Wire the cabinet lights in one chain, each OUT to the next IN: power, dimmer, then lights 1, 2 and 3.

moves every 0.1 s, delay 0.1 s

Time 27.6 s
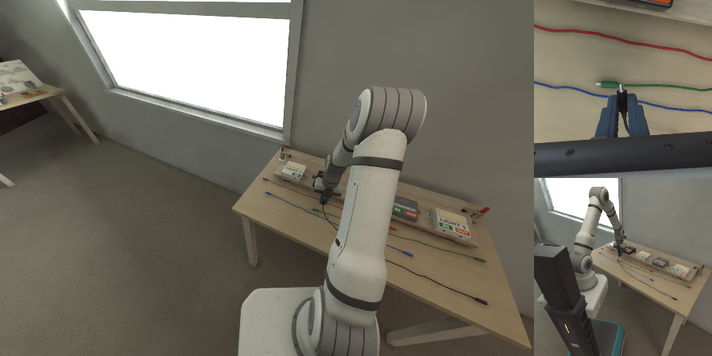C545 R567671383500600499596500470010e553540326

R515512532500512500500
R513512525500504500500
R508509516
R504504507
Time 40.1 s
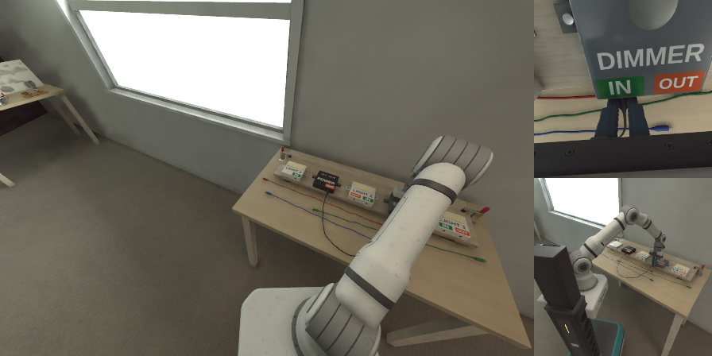C544 R645675366488597478589500454011e599564325

R506502509
R507502511
R501502501501500499500
R501502501
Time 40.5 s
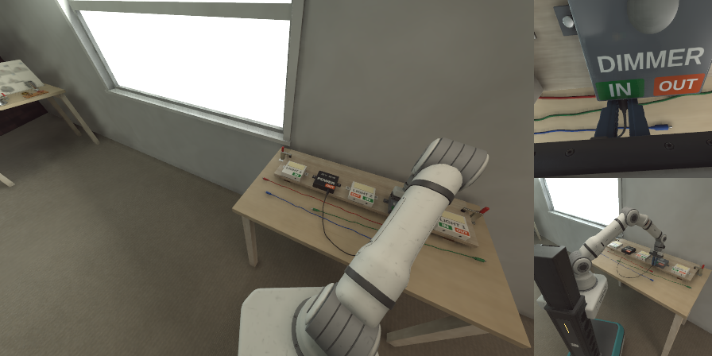C544 R645675367487596476589500454011e600566326

hold
hold
hold
hold
R501502500502500499500
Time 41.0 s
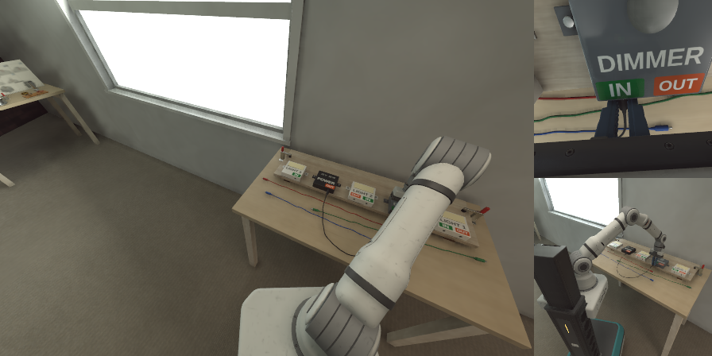C544 R645675366488597477589500454011e599565325

R501502499502500499514
hold
hold
hold
